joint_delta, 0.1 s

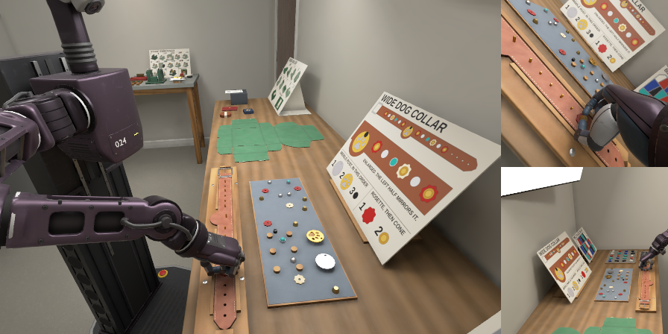R joints 98 65 -122 113 63 -32 32, 476 -214 900, 1 0 -100, 86 52 1, 4, tips 14 27 90, 15 49 91, 5 38 53, -9 35 48, -18 35 43. Torso joints 669. Camera 642 -545 1339, -26 84 -48, 96 28 -4

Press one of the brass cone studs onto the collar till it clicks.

R502501498500508497494496t500506498i501494498m500500500r500500500l500500500
